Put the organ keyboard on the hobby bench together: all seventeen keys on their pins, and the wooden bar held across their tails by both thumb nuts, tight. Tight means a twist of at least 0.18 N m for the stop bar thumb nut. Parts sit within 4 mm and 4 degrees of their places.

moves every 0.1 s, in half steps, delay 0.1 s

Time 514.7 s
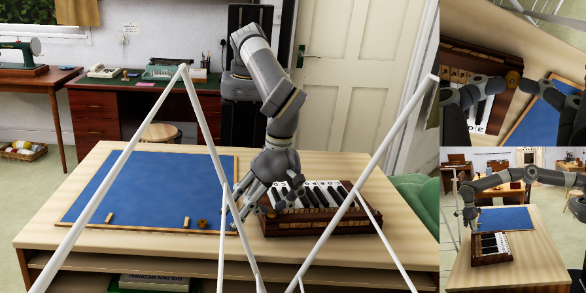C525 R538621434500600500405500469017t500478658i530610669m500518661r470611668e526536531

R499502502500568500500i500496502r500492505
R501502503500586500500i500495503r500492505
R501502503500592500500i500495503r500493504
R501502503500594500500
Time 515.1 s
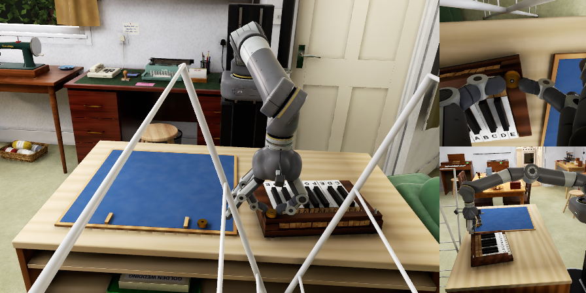C525 R538621435500600500403500523017t500478658i530603673m500518661r470601674e526536532

R502502501500596500500
R502502501500594500500e502504496
R499502502500592500500
R499502502501576498500
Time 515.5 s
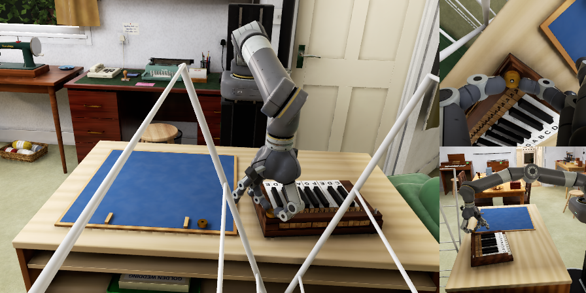C525 R538621435500600500442500582017t500478658i530600675m500518661r470598675e527535532

R499502502500550500500
R500502500500526500500
hold
R499502502502502501500
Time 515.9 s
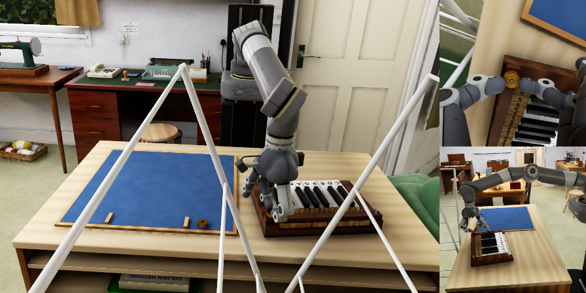C525 R538621435500600500473501596017t500478658i530599675m500518661r470598675e528535532

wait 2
Rt500505498m500492496
R499500502t500500501m500499500
Rt500498500m500502500
Rt500497500m500503500
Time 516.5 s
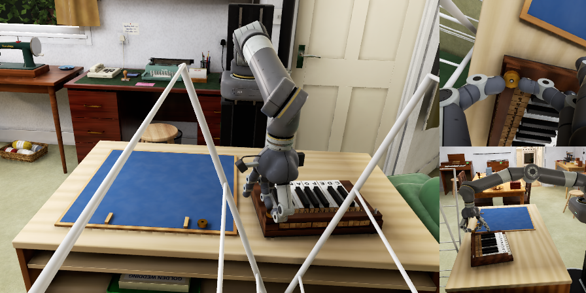C525 R538621435500600500473500596017t500477659i530599675m500518661r470598675e528535532

R500500500t500496499m500505500
Ri500502499m500504500r500502499
Rt500499500i500513492r500514492
Rt500501500i500519488r500516490
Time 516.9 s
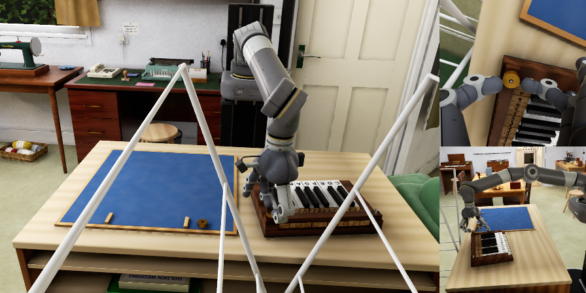C525 R538621435500600500473500596026t500474658i530601674m500522661r470599675e528535532

Ri500518488m500500499r500515490
Ri500511491r500512491
R500498500500494500500i500507494r500511491
R500498500500482500500
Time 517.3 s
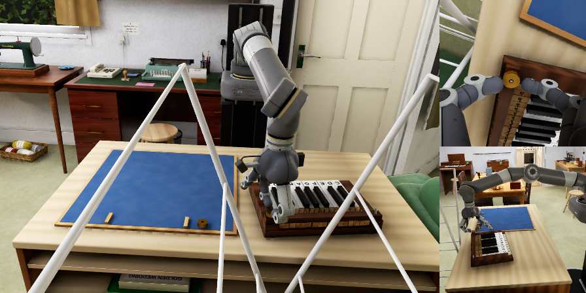C525 R538621435500600500472500596025t500475658i530618663m500522660r470618663e528535532

R500500500498460499500i500503497r500505496
R498500499500432500500i500505496
R498500499500414500500
R500502500500408500500i500505496
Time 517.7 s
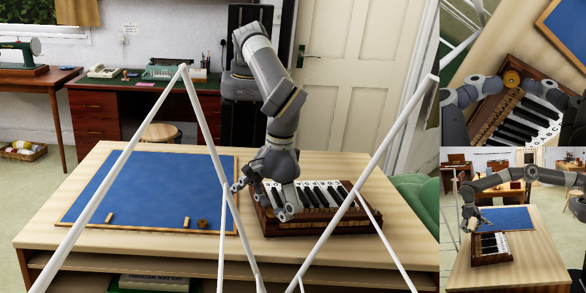C525 R538621435500600500437500578025t500475658i530620661m500522660r470625657e528535532

R498500499500406500500i500505496
R498498499500406500500i500503497
R500500500500406500500i500501499
R500500500500408500500i500501498e492506499
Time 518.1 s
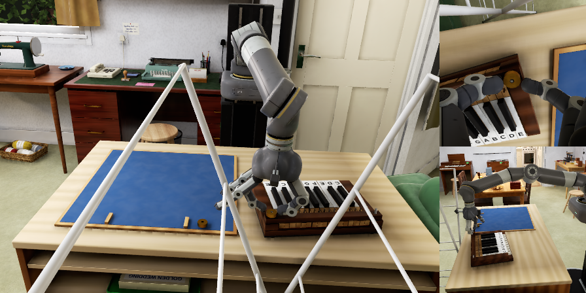C525 R538621435500600500401500516025t500475658i530623658m500522660r470625657e527536532

R500498500500424500500
R500500500500450500500i500503497
R500500500500474500500i500503497
Ri500503497
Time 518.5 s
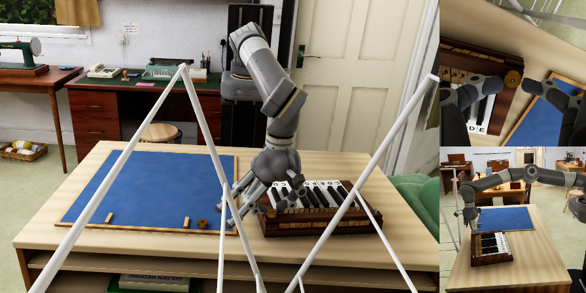C525 R538621435500600500406500467025t500475658i530621660m500522660r470625657e526536532

Ri500503497
Ri500503497
R500500500500500500500i500503497
hold
Ri500503497
Rt500505500i500506494m500495500
Ri500507494
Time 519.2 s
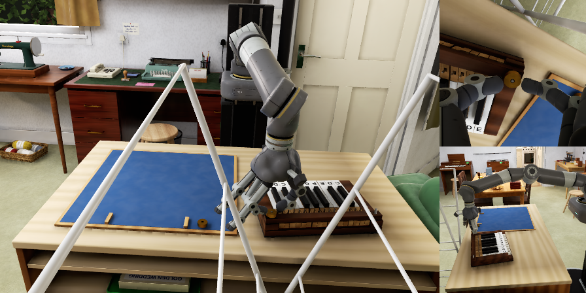C525 R538621435500600500406500465025t500475658i530618663m500522660r470625657e526536532

Rt500505500m500495500
Rt500504500m500500501
Rt500502498i500502498m500495497r500499501
Rt500505496i500496503m500489494r500495504
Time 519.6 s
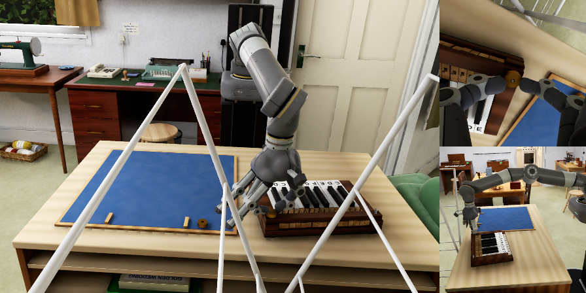C525 R538621435500600500406500465018t500478659i530624658m500520661r470625657e526536532

Rt500507495i500492507m500484492r500492507
Ri500491507m500485492r500493506
Rt500509495i500493505m500484492r500492506
Rr500491506
